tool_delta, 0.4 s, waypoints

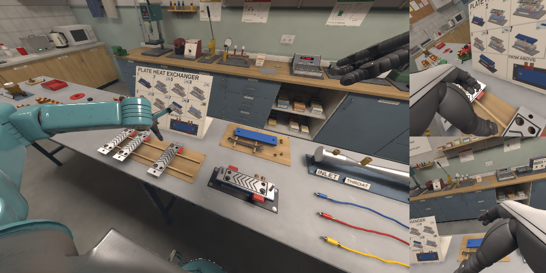R 235 78 237, -67 61 42, 59 9 81, 96, tips 15 -12 123, 21 106 124, 4 106 125. L -202 373 412, 14 96 23, 70 6 -71, 70, tips 15 -4 124, 21 -89 126, 4 -89 125. Base. Head 22 44. Camera 497, 0 69 72, 100 0 0

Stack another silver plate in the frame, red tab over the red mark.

R500500500 L417386529500469456501t500501500i500500500m500500500 B500500500
